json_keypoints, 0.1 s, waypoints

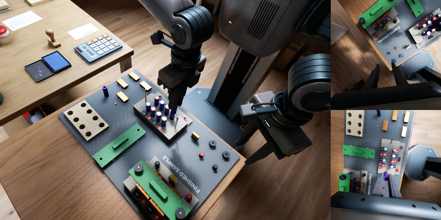R 525 45 174, 0 -1 -100, -100 -3 0, 17. L 505 282 198, 0 0 -100, -42 -91 0, 42. Camera 825 264 662, -44 -37 -82, -73 68 8
{"right": {"points": [525.3, 45.8, 294.4, 543.8, 45.7, 174.4, 507.1, 44.6, 174.4]}, "left": {"points": [505.1, 282.3, 317.7, 491.9, 254.1, 197.8, 518.1, 310.0, 197.7]}}

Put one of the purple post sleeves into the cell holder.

{"right": {"points": [518.8, 61.8, 289.5, 528.4, 62.6, 169.4, 508.4, 61.8, 169.5]}, "left": {"points": [504.9, 281.8, 317.6, 491.6, 253.7, 197.6, 518.3, 309.5, 197.5]}}
